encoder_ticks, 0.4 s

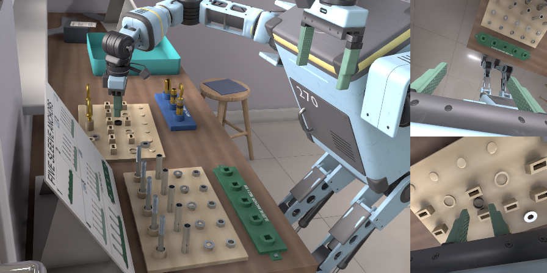R joints 131 53 -113 86 -83 75 52, 567 -371 61, 0 -1 -100, 35 94 -1, 36. L joints 25 138 39 107 144 -96 41, 368 278 419, 0 0 -100, 0 -100 0, 110. Torso joints 345. Base. Camera 907 907 689, -40 -79 -47, -91 41 9
3543,2646,758,3030,1102,2905,2643,36,2332,3613,2497,3271,3683,956,2513,110,345,0,0,2048

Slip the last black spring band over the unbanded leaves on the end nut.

3508,2647,756,3030,1085,2866,2647,36,2332,3613,2497,3271,3683,956,2513,110,345,0,0,2048
